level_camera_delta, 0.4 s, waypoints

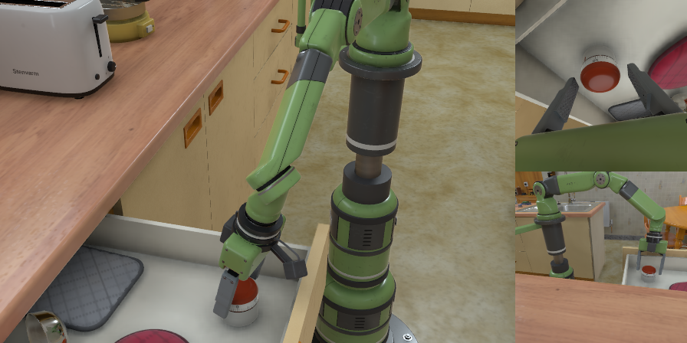R -37 651 677, -23 97 12, -48 0 -88, 86. Camera 702, 0 54 84, 100 1 0

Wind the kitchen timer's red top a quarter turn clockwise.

R499432499494496504500
